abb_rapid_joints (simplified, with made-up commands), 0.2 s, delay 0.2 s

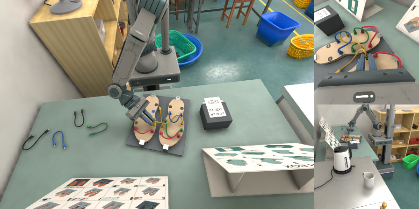R joints -26 35 -53 128 93 70 -141, 531 17 867, 45 60 -67, 80 -60 -1, 10. Torso joints 423. Camera 884 64 1516, -57 -2 -82, 8 99 -8
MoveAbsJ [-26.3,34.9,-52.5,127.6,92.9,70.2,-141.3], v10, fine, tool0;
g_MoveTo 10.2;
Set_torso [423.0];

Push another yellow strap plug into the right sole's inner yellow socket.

MoveAbsJ [-25.2,36.4,-51.2,128.3,95.4,70.7,-143.7], v30, fine, tool0;
g_MoveTo 0.4;
